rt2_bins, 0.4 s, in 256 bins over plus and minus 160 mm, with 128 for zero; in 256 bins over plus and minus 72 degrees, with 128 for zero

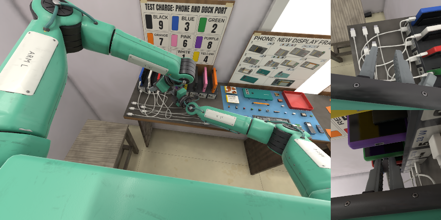R 694 67 82, 71 71 0, 0 0 -100, 11. L 582 129 179, 26 66 -71, 93 -37 0, 28. Base. Camera 127 10 630, 59 8 -81, 14 -99 0

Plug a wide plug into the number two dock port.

0 135 127 129 128 128 128 255 128 128 128 128 128 128 191 128 128 128
